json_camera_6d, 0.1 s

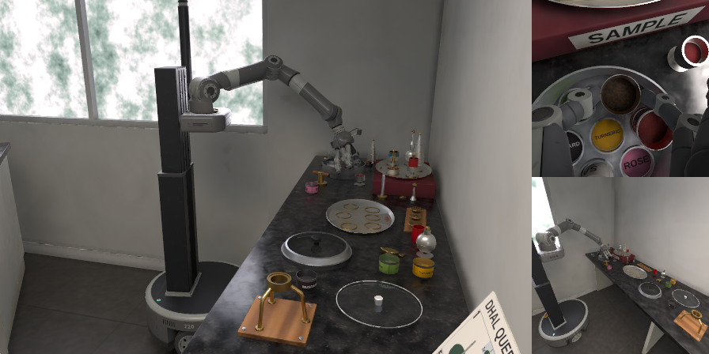R 422 -52 2087, 38 92 -8, -56 17 -81, 50, tips 0 -38 176, 30 113 166, 0 36 178, -30 112 167. Base. Camera 604, -1 -96 -29
{"arm": {"position": [0.422, -0.052, 2.087], "rotation": [0.733, -0.353, -0.582, -0.562, 0.168, -0.810], "gripper": 0.050, "thumb": [0.000, -0.038, 0.176], "index": [0.030, 0.113, 0.166], "middle": [0.000, 0.036, 0.178], "ring": [-0.030, 0.112, 0.167]}, "base": [0.000, 0.000, 0.000]}

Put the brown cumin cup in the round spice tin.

{"arm": {"position": [0.422, -0.052, 2.087], "rotation": [0.733, -0.353, -0.582, -0.562, 0.168, -0.810], "gripper": 0.035, "thumb": [0.000, -0.036, 0.176], "index": [0.030, 0.114, 0.165], "middle": [0.000, 0.032, 0.178], "ring": [-0.030, 0.114, 0.165]}, "base": [0.000, 0.000, 0.000]}
